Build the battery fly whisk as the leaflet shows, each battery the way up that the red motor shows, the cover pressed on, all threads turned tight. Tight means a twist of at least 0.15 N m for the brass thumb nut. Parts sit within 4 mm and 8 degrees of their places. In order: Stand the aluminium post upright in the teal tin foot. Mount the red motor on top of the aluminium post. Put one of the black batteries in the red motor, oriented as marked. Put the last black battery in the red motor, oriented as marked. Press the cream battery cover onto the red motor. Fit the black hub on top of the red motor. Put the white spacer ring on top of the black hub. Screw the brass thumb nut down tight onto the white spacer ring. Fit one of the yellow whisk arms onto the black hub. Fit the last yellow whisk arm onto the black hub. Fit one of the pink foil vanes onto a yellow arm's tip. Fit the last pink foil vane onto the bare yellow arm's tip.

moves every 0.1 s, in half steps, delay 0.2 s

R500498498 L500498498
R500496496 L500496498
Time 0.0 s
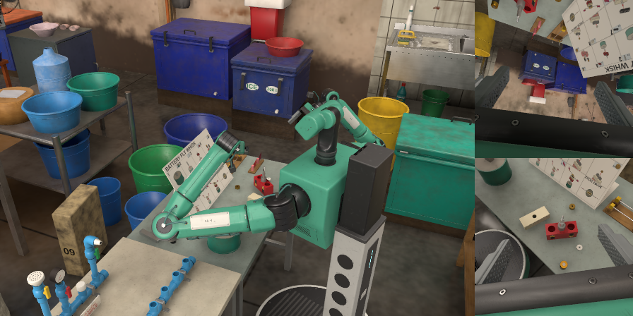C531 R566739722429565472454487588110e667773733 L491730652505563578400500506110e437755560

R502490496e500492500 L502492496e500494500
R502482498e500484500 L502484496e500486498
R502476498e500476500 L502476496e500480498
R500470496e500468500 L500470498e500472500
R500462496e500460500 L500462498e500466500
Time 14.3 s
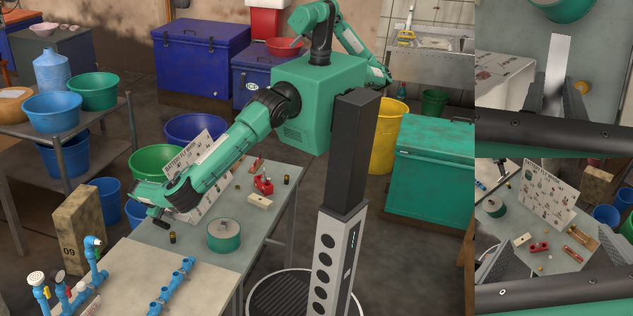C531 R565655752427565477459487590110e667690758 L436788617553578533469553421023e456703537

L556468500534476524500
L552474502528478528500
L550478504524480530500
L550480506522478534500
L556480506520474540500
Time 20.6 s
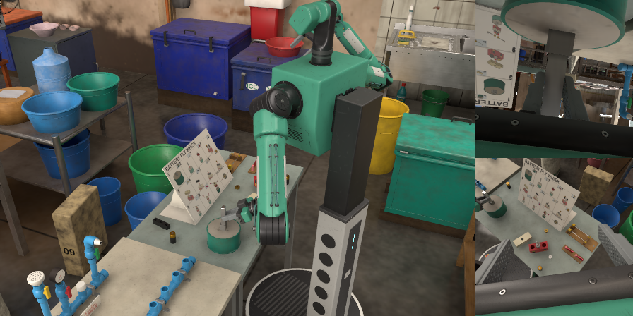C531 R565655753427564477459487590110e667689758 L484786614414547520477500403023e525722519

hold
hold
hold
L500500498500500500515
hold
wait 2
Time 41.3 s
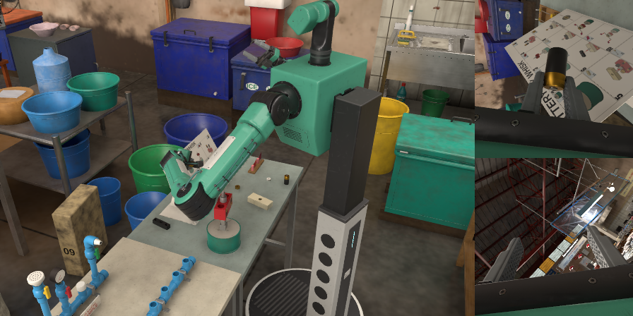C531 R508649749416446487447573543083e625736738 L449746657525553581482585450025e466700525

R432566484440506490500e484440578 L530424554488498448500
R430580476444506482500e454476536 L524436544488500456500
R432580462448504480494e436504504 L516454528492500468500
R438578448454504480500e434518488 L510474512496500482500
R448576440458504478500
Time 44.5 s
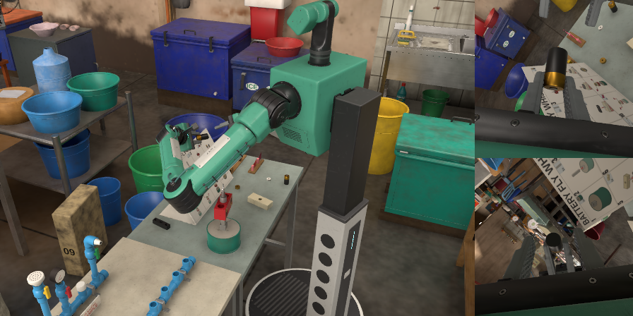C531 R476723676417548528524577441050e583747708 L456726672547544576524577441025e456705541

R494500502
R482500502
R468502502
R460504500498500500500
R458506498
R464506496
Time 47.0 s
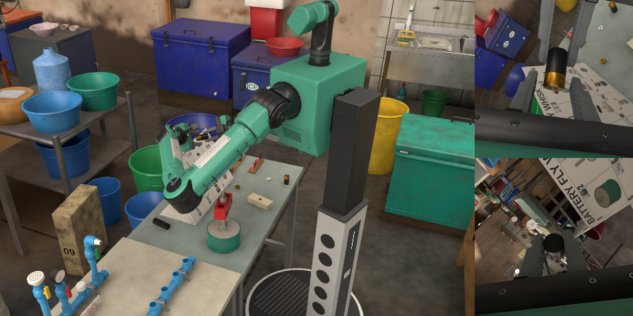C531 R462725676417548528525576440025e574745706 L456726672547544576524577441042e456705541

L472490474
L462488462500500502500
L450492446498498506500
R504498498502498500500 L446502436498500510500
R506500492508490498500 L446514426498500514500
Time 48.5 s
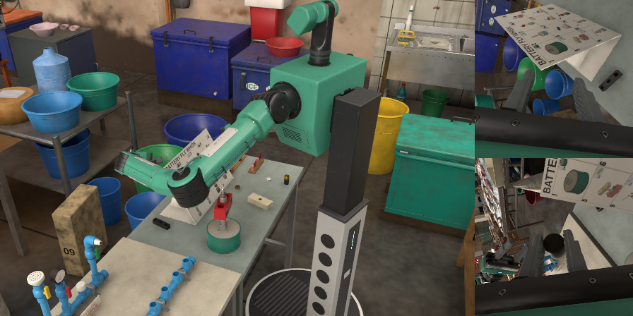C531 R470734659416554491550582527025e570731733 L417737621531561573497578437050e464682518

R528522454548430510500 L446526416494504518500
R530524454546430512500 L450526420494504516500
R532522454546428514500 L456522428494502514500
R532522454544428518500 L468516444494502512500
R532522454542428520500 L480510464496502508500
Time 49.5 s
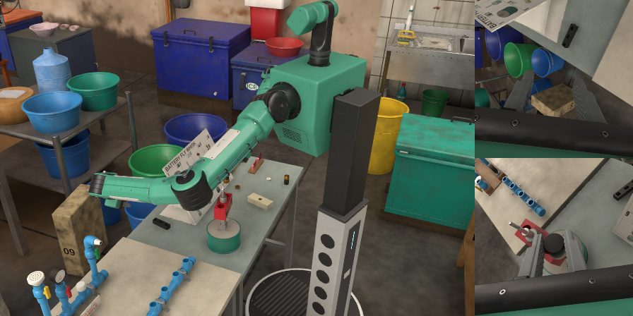C531 R484748635445564446444521580025e541686749 L398747592522571567479571433050e467683516

R518508482516466514500
R510504492508484506500
R504500498502494502500
hold
hold
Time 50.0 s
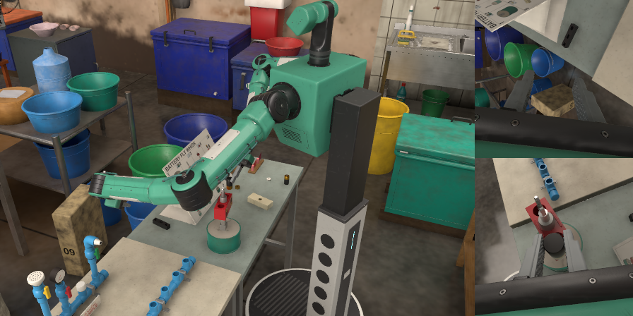C531 R488751630457567439419501559025e529670742 L398747592522571567479571433050e467683516

R498496490
R492496480502502500500
R486504472
R484512472502500500500
R490516482502500500500
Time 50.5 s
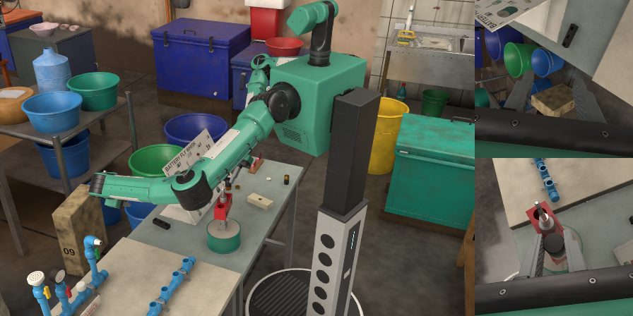C531 R486751628457567440419501559025e528669739 L398747593522571567479571433050e467683516

R498514496
R504508500
hold
hold
R504498500
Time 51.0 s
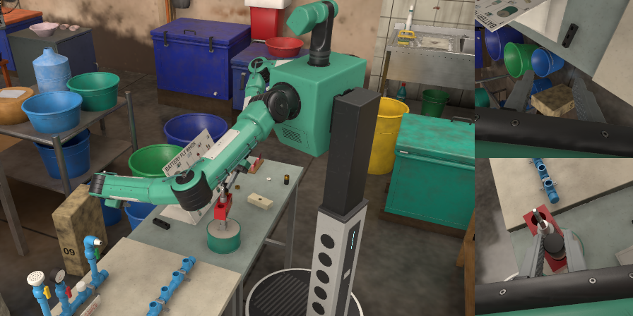C531 R484754624457568441419500559025e525671734 L398747593522571567479571433050e467683516

hold
R502500502
R502502502
R504504500
R504508500
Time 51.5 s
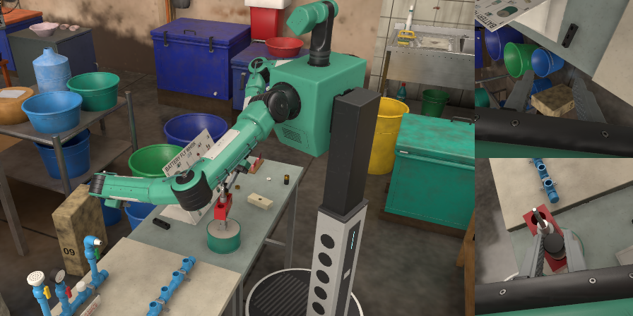C531 R484755624457568441419500559025e525671734 L398747592522571567479571433050e467683516

R502510500
R502508500
R504508500
R504510500
R504510500
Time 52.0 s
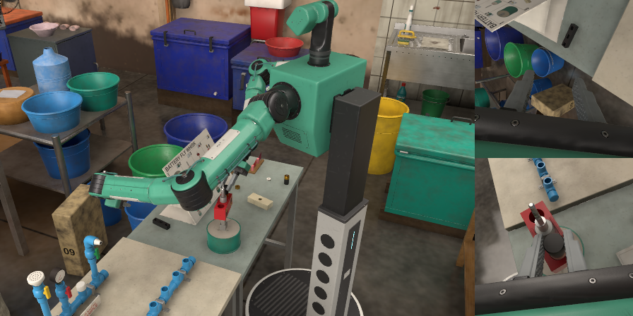C531 R484757624457568441419500559025e525673734 L398747592522571567479571433050e467683516

R504508500
R502508500
R502510500
R502510500
R504510500e504516498
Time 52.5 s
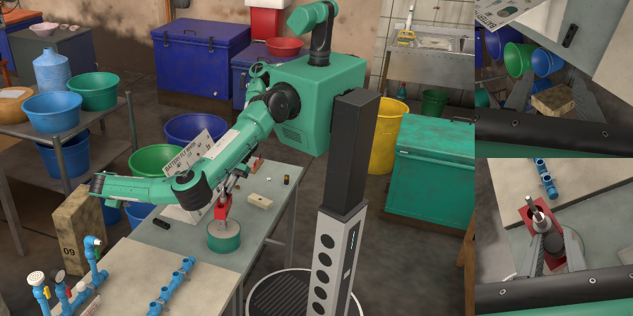C531 R484760624457568441419500559025e526676734 L398747592522571567479571433050e467683516

R504510502
R504510502
R502508500
R502508500
R502510500
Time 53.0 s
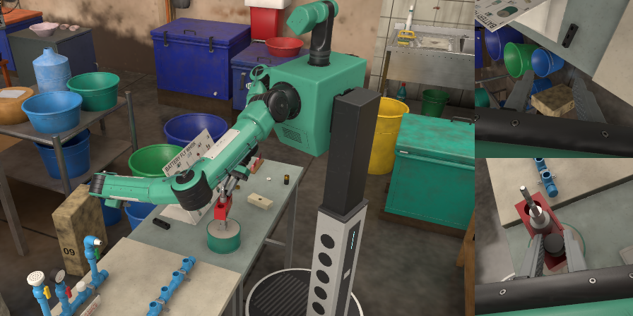C531 R484764624457568441419500559025e527680734 L398747592522571567479571433050e467683516

R502498500
R504498500
hold
hold
hold
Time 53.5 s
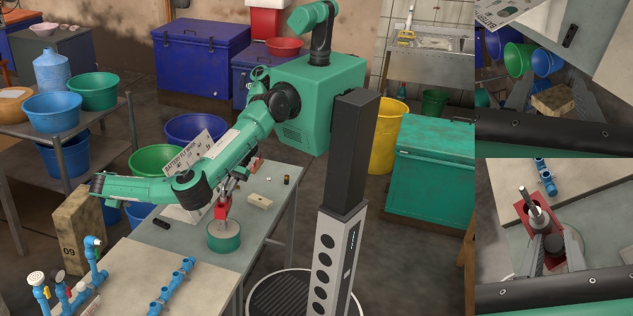C531 R484764624457568441419500559025e527680734 L398747592522571567479571433050e467683516

hold
R502498500500500500515
R502498500
hold
hold
hold
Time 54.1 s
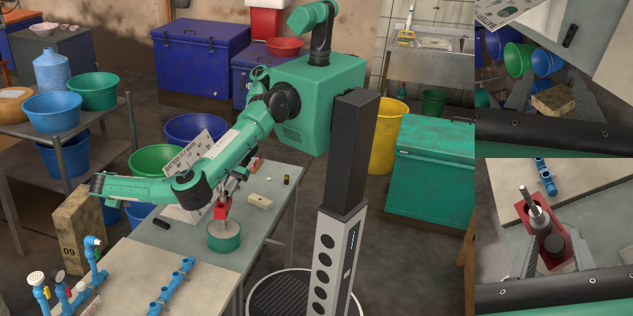C531 R484764624457568441419500559040e527680733 L398747592522571567479571433050e467683516

hold
hold
R506490506
R512480512
R520464524
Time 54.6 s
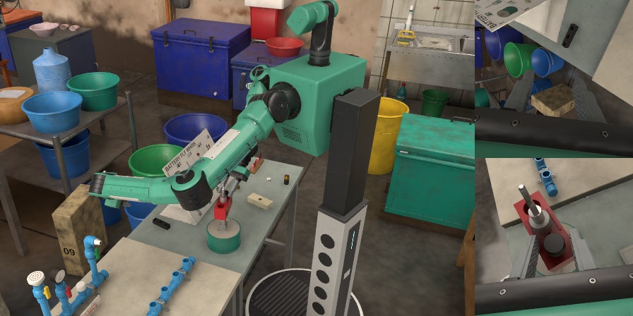C531 R484764624457568441419500559040e527680734 L398747592522571567479571433050e467683516

R528456536500502500500
R540464554500506500500
R552484566498512502500
R558510576498518502500
R562530580498522502500e598572574
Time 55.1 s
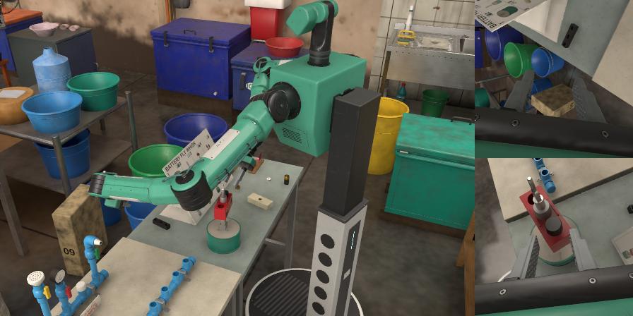C531 R491756634455568442421500562040e531674743 L398747592522571567479571433050e467683516

R562540580498524502500e610576568
R564542580498524502500e618568560
R564542582500522502500e622558550
R564542582500522500505
R564542582498524502500
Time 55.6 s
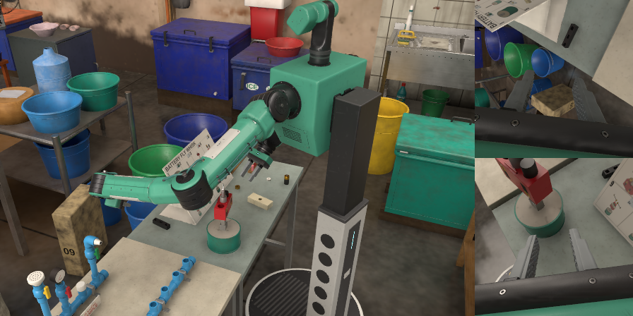C531 R508764655443566451435500576040e558690762 L398747592522571567479571433050e467683516

R562542582498524502500
R564542582498524502500
R564542582500524502500
R566542584500524502500
R564542584500524502507
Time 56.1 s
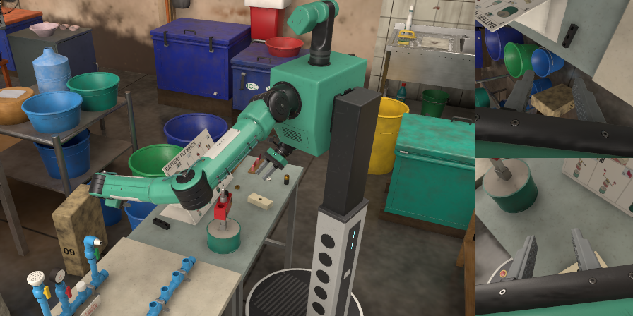C531 R525776677433565464453500588045e595701771 L398747592522571567479571433050e467683516

R564542584500524502500
R566542582498524502500
R566542582498522502500
R566542582500522502500
R566542584500524502500e578486480
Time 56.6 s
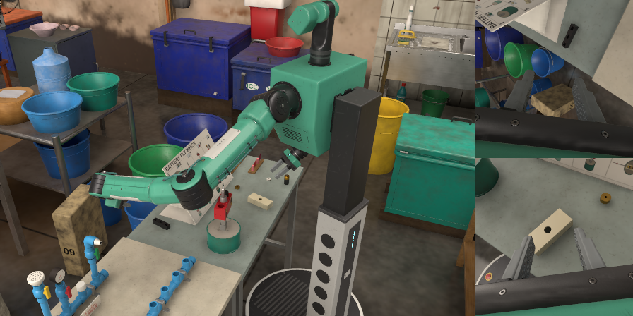C531 R542787699426563479474501596052e630702769 L398747592522571567479571433050e466683516

R566542584500524502500e564484482
R562538580500524502500e552486484
R558536572500522502500e540488486
R544526554500516502500
R528516534500510502500
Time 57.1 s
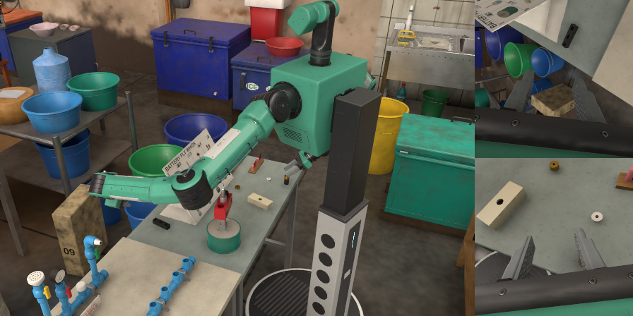C531 R559798721422562495495501600052e651698764 L398747592522571567479571433050e466683516

R514508518
R506502506502502500500
hold
hold
hold
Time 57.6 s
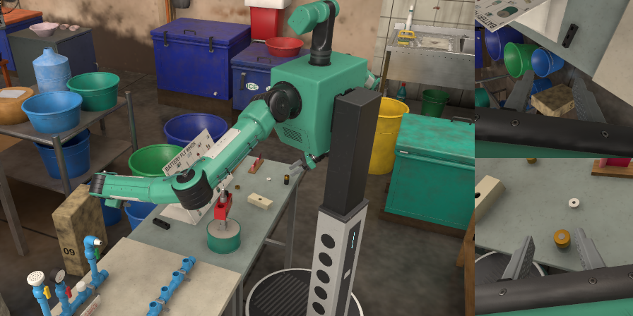C531 R564801727421561501501500600052e655696762 L398747592522571567479571433050e466683516

hold
R500500498
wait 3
R498506506
R494514510
R488522512
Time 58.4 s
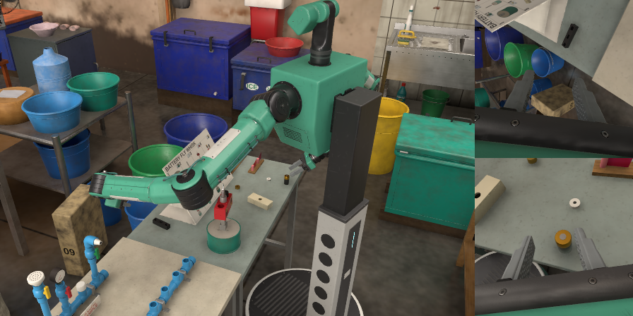C531 R564801727421561501501500600052e654697762 L398747592522571567479571433050e466683516

R486530512
R486532506
R488530502
R490522500
R496514500
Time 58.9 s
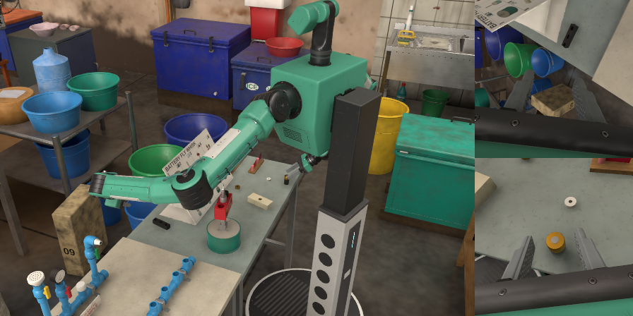C531 R561808730421561501501500600052e651701762 L398747592522571567479571433050e466683516

R500506498
R502502500
hold
R502500500500500500460
R502498500500500500460
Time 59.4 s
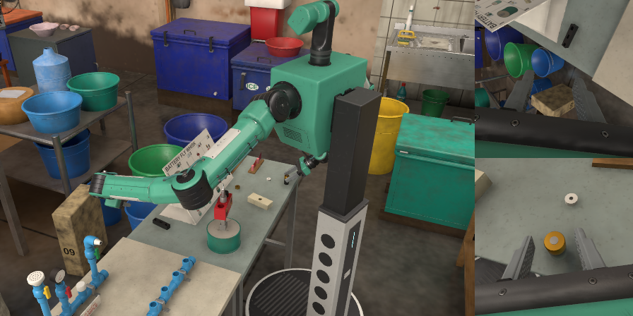C531 R559811730421561501501500600052e648704761 L398747592522571567479571433050e466683516

R502498500500500500460
R502498500500500500475
hold
hold
R502488500
R502476500
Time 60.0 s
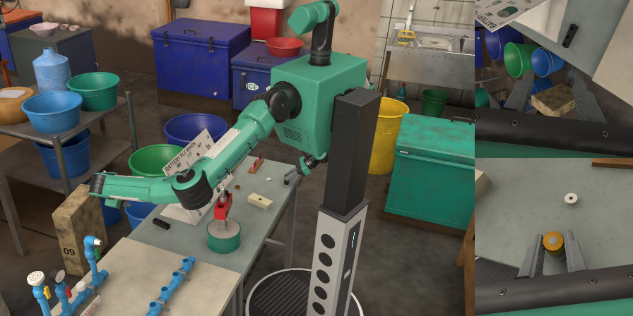C531 R559811730421562501501500600025e648704761 L398747592522571567479571433050e466683516

R500458500
R496446492498498502500
R482446472494490504500e500476514
R466452448490484506500
R454464428488478506500
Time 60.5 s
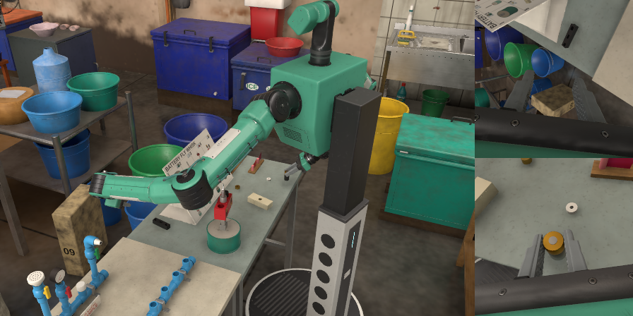C531 R558803729421562500500500600025e651700762 L398747592522571567479571433050e466683516

R448474416486474508500
R446480406486472508500
R448482400486472508500e450538498
R452482398486470508500e444538496
R454480398486468506500
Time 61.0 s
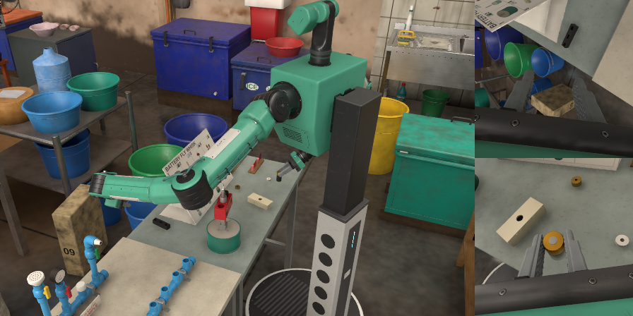C531 R546795710420556477480511597025e645703764 L398747592522571567479571433050e466683516

R458478398488468506500
R460474398490468508500
R464470396490468508500
R466470396492468506500
R468468398494466506500e446544472
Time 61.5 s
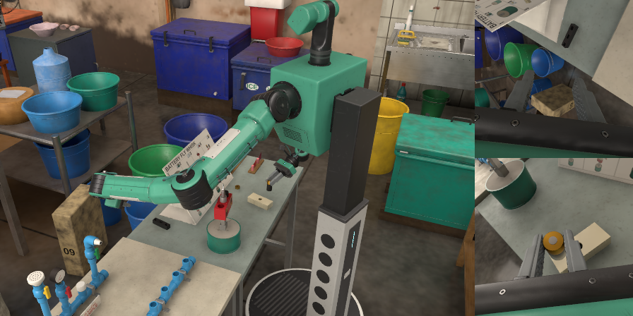C531 R533790683428547449452519586025e630713761 L398747592522571567479571433050e466683516

R470464398496466506500e446544470
R472460398496466506500e446546462
R472460400500466506500e442544458
R474460400502466508500
R474458404504468508500
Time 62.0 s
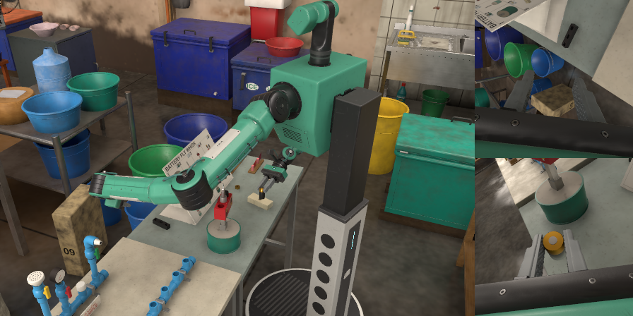C531 R523782655445540427427520566025e615725754 L398747592522571567479571433050e466683516

R472454406506468506500
R470452410510470506500
R468448416514472508500
R464444420516474508500
R460438426518478506500e386488454
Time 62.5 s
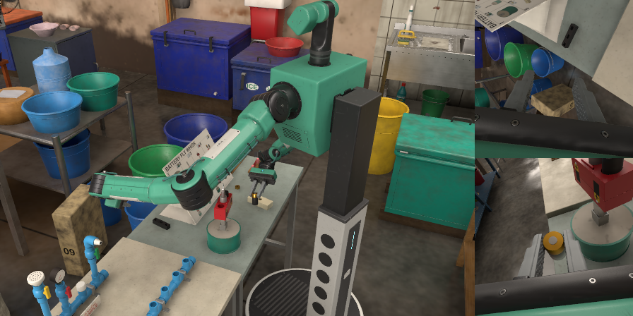C531 R514771629467542416410513542025e592732744 L398747592522571567479571433050e466683516

R456436434522484504500e386478454
R454436448522488504500
R458438460520492504500
R468450474516498502500
R480464484510500500500
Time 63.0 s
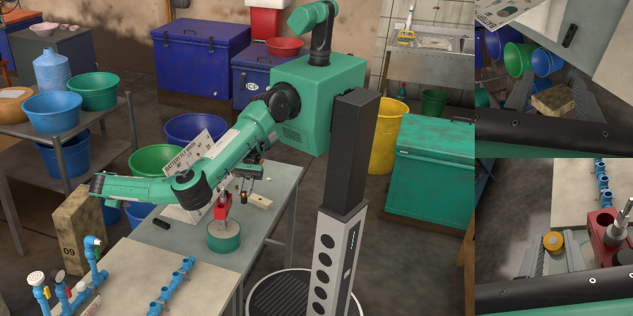C531 R502755611480556420403502525025e563728732 L398747592522571567479571433050e466683516

R492480494
R500492498502500502500
hold
hold
hold
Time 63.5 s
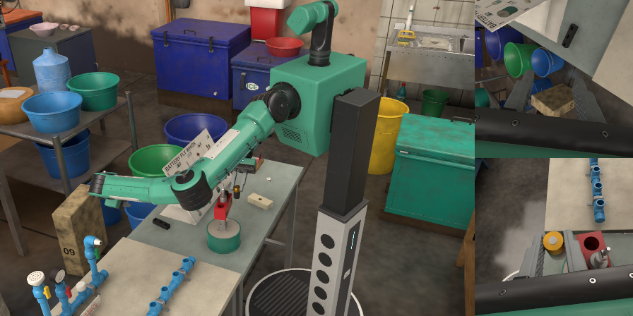C531 R497748607481563425403499524025e553724728 L398747592522571567479571433050e466683516

hold
R494498500
R480500500498500500500
R462500498
R450502498
R444504496500500500500
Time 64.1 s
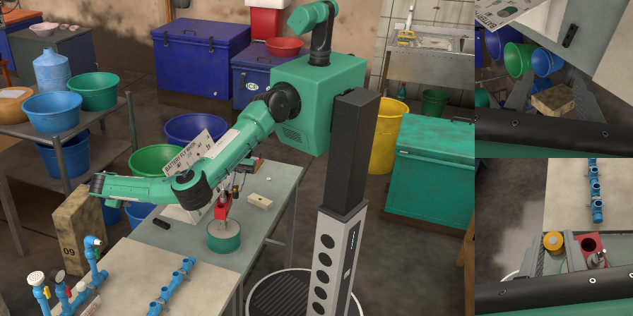C531 R494748607481562424403499524025e552723727 L398747592522571567479571433050e466683516

R446512496498500498500
R468522498
R490532500
R502528500
R504516500
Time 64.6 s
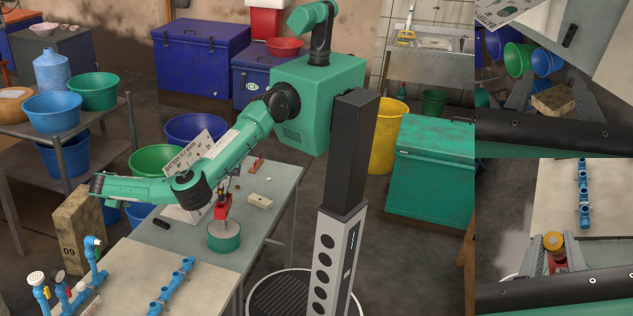C531 R481751606482562424403501524025e546721722 L397747592522571567479571433050e467683516

R504508500
hold
hold
hold
hold
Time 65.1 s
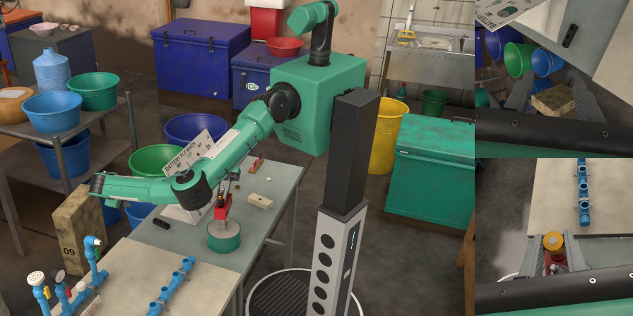C531 R481756606481562424403501524025e547723721 L398747592522571567479571433050e466683516

R504496502
R504496502
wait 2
R504498500
R504500500
R504502500
R504506500
R504510500
